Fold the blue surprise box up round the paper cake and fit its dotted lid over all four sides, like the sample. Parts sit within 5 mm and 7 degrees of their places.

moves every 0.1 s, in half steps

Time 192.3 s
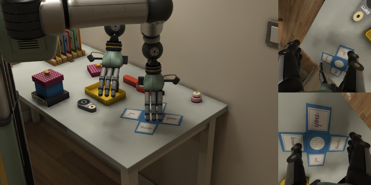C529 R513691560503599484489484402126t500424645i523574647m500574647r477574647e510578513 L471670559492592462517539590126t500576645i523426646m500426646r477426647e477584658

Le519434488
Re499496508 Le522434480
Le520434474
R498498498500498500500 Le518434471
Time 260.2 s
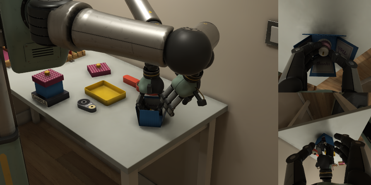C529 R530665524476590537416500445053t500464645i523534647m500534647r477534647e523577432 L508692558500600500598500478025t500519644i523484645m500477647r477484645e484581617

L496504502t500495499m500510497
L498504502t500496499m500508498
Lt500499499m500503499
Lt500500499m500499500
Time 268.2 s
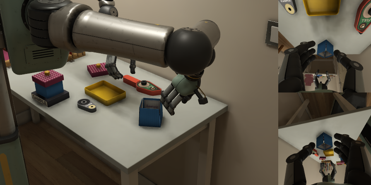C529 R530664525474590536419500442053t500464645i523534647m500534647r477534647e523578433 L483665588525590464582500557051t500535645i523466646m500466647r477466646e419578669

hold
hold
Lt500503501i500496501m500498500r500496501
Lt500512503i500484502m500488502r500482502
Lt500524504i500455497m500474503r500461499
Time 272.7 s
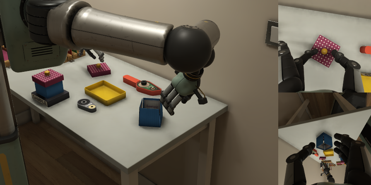C529 R529664525475590536419500442053t500464645i523534647m500534647r477534647e524577433 L447686670532588534572500431037t500528645i523400632m500474646r477399631e361576659

L496544502e536498521
L498532498e535498517
L498520496e523502510
L500508498500500498500
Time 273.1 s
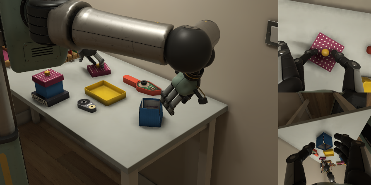C529 R530664525475590536419500442053t500464645i523534647m500534647r477534647e524578433 L447693670532588534572500431037t500528645i523400632m500474646r477399631e367576662

hold
hold
hold
Lt500499500i500497498m500501500r500498498
Lt500495500m500505500
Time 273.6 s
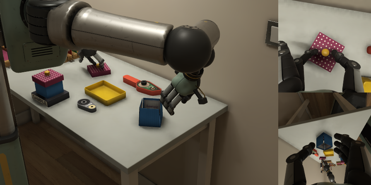C529 R529664525475590536419500442053t500464645i523534647m500534647r477534647e524578433 L447693670533588534572499431036t500528645i523400631m500474646r477399631e367576662

Lt500492500m500508500
Lt500489500m500511500
Lt500498499m500503499r500498498
L498498498t500494498i500504503m500508497r500500499
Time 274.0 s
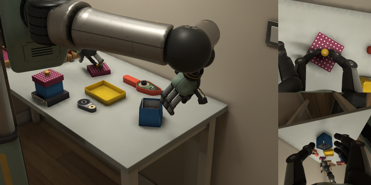C529 R529664525475590536419500442053t500464645i523534647m500534647r477534647e524578433 L447693670533588534572499431020t500520645i523398629m500483646r477400632e367576662

Lt500499500i500499500m500501500r500497497
Lt500497501m500502501
Lt500499500i500499499m500501500r500496496
Lt500496498i500504504m500508497r500499499
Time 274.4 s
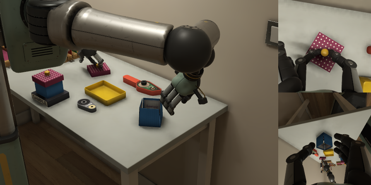C529 R529664525475590536419500442053t500464645i523534647m500534647r477534647e524578433 L447693670533588534572499431019t500519645i523398629m500483646r477401632e367576662

Lt500493497i500506505m500513495r500503502
Li500506505r500505504
Lt500491497i500506505m500512495r500505504
Li500506505m500512496r500503502
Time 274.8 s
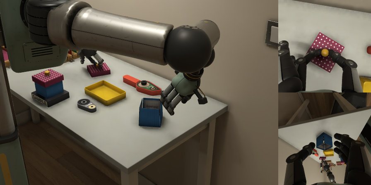C529 R529664525475590536419500442053t500464645i523534647m500534647r477534647e524578433 L447693670533588534572499431016t500519644i523404635m500485645r477408638e367576662

Li500507505r500502502
L500494498r500502501
L506470495
L519446490500502500500i500504502
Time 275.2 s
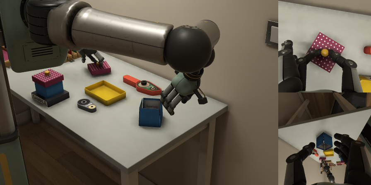C529 R529664526475590536419500442053t500464645i523534647m500534647r477534647e524578433 L448689670533588533572499431016t500518644i523411640m500485646r477414642e366575661

L540434477500506500500i500505503
L563432465500508502500
L578440456500510502500i500505503r500496498
L583452449500512502500
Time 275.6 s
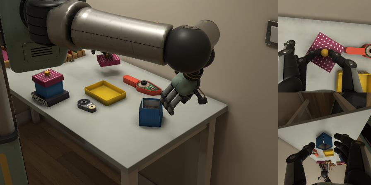C529 R529664525475590536419500442053t500464645i523534647m500534647r477534647e524578433 L460677663534588531568500427016t500518644i523416643m500485646r477415642e371576664

L581460441500512502500
L582464435500510502500
L578470428500510500500
L573474424500512500500t500492498m500513495r500501500e621500514
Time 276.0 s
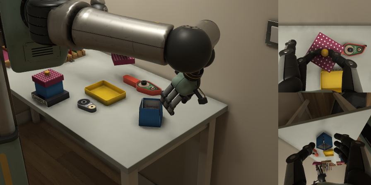C529 R530664525475590536419500442053t500464645i523534647m500534647r477534647e524578433 L480669647537589527560500420016t500518644i523418644m500485646r477411640e394578669

L567478419500512502500e628496507
L563482417500512502500r500502501e629496495
L560486411500512500500r500505502e628500483
L556486406500512500500e631490473
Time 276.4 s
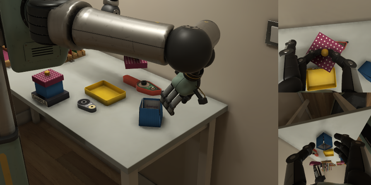C529 R530664525475590536419500442053t500464645i523534647m500534647r477534647e523577433 L493665630538589524554500416016t500518645i523418644m500485646r477414641e422577668

L550488402500512500500t500492497r500505503e636464457
L545490399500512500500r500505503e637442443
L537492399500510500500e626448432
L531494396500510500500r500502501e619454420
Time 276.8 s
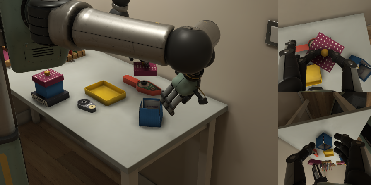C529 R530664525475590536419500442053t500464645i523534647m500534647r477534647e523578433 L503664609540589521546500411016t500518644i523418644m500485646r477420645e451568656

L525498394500512498500e610456409
L519500393500512498500e596464404
L513502393500512500500e585480401
L505506392500512500500e575482394
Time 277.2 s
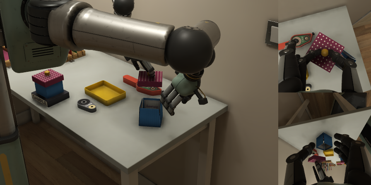C529 R530664525475590536419500442053t500464645i523534647m500534647r477534647e523577433 L508664582543589517537500407016t500518644i523418644m500485646r477420645e473560634

L499512394500512498500e565488391
L495516397500512498500e556494386
L491516413500510500500e541496397
L489516435500508500500e527504422
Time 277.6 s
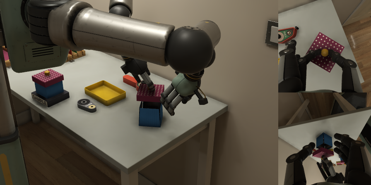C529 R530664525475590536419500442053t500464645i523534647m500534647r477534647e523577433 L507667563545588514530500405016t500518644i523418644m500485646r477420645e486557609

L491510465
hold
hold
hold
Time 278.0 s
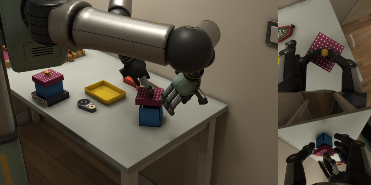C529 R530664525475590536419500442053t500464645i523534647m500534647r477534647e524577433 L506669558545588513528500404016t500518644i523418644m500485646r477420645e487558604

L498498500
hold
hold
hold
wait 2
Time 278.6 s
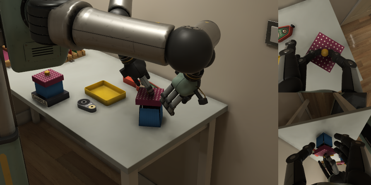C529 R530664525475590536419500442053t500464645i523534647m500534647r477534647e523577433 L506669558545588513528500404016t500518644i523418644m500485646r477420645e487558604

L496498504
R496498504
hold
R498498502
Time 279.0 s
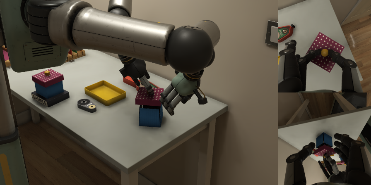C529 R529664525475590536419500442053t500464645i523534647m500534647r477534647e524577434 L506669558545588513528500404016t500518644i523418644m500485646r477420645e487558604

hold
hold
L502506502500498498500
L504512502
L502514500
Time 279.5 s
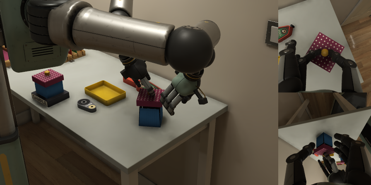C529 R530664525475590536419500442053t500464645i523534647m500534647r477534647e524577434 L507671558545588514529500404016t500518644i523418644m500485646r477420645e488559604

L498516500
L496522502
L498524502
L498522500
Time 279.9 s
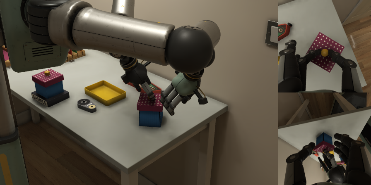C529 R530664525475590536419500442053t500464645i523534647m500534647r477534647e524577434 L507676558545588514529500404016t500518644i523418644m500485646r477420645e488563603

L496520500
L498514502
L498510502
hold
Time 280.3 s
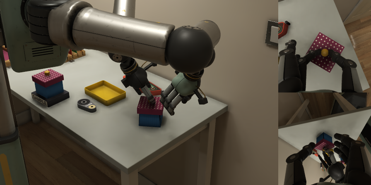C529 R530664525475590536419500442053t500464645i523534647m500534647r477534647e524577434 L507679558545588514529500404016t500518644i523418644m500485646r477420645e489566603

L496500500
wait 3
Rt500497500i500503500m500503500r500504500 L496498502
Rt500493500i500507500m500507500r500507500 L496496502t500494498m500510496
Rt500490500i500510500m500510500r500510500 Lt500498499m500503499
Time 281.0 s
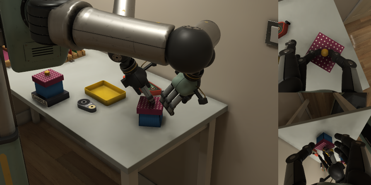C529 R530664525475590536419500442057t500462645i523536647m500536647r477537647e524577434 L507679558545588514529500404016t500518644i523418644m500485646r477420645e489566603

Rt500488500i500512500m500512500r500512500 Lt500501500m500499500
Rt500487500i500512500m500512500r500512500
Rt500489500i500510500m500510500r500510500 Lt500501500
Lt500501500m500499500
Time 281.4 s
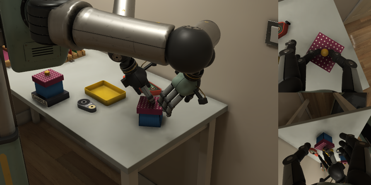C529 R530664525475590536419500442083t500449645i523550647m500550647r477550647e524577434 L507678558545588514529500404019t500520645i523418644m500483646r477420645e489566603

Lt500503500m500497500
Lt500507500i500493496m500493500r500492496
Lt500506500i500489493r500487492
Li500485490r500487492
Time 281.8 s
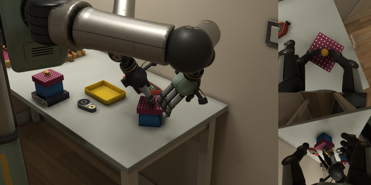C529 R530664525475590536419500442089t500446645i523553647m500553647r477552647e524577434 L507678558545588514529500404029t500524645i523413641m500478646r477415642e489566603

Li500486490r500489492
Li500490492r500488491
L498496500i500494495
L498480500i500496497r500493495
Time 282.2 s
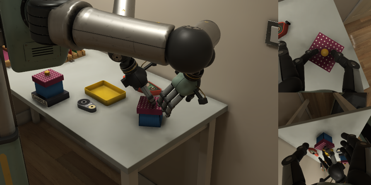C529 R530664525475590536419500442089t500446645i523553647m500553647r477552647e524577434 L507678558545588514529500404033t500526645i523400631m500476646r477400632e489566603

R498496500 L496462504t500502500m500497500
R498482498 L491442515t500506500m500494500
R500466496 L484430529t500509500i500499499m500491500r500499499
R503458494 L482430545t500511500i500498498m500489500r500498498
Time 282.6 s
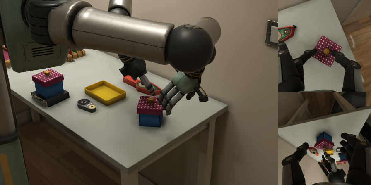C529 R530661525475590536418500442089t500446645i523553647m500553647r477553647e523576433 L505667561545588514529500404042t500530645i523399631m500471646r477399631e486557607

R502456496 L485438559t500512500m500488500
R500458496 L490448567t500513500m500488500
R502462496 L492454568t500513500m500488500e445458582
R500478496 L494474542t500513500m500488500
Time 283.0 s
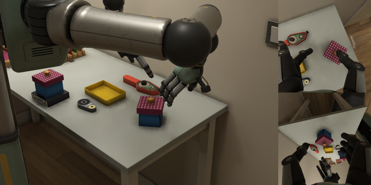C529 R531652523475590536419500442089t500446645i523553647m500553647r477553647e522572431 L504655575545588513529500404068t500543645i523399631m500457646r477399631e476546624

L497490514t500511500m500490500
R498498498 Lm500493500
hold
hold
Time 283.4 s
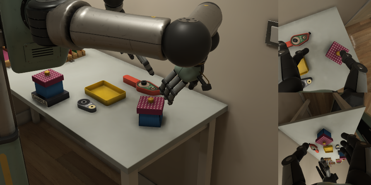C529 R531651523475590536418500442089t500446645i523553647m500553647r477553647e522572430 L504654577545588514529500404087t500553645i523399631m500448647r477399631e475545625

hold
hold
hold
hold
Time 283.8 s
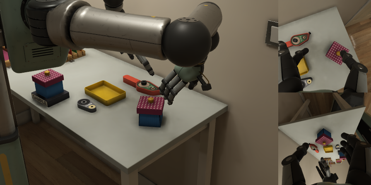C529 R531651523475590536419500442089t500446645i523553647m500553647r477553647e522572430 L504654577545588514529500404089t500554645i523399631m500447647r477399631e475545625

hold
hold
hold
hold
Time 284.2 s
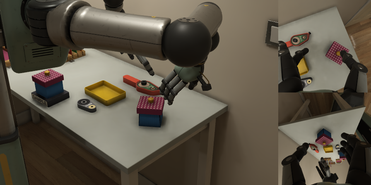C529 R531651523474590536419500442089t500446645i523553647m500553647r477553647e522572430 L504654577545588514529500404089t500554645i523399631m500447647r477399631e475545625

hold
hold
hold
hold
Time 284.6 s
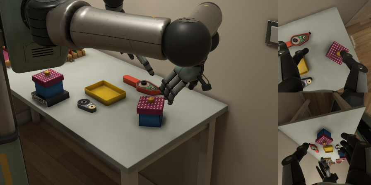C529 R531651523474590536419500442089t500446645i523553647m500553647r477553647e522572430 L504654577545588514529500404089t500554645i523399631m500447647r477399631e475545625

done
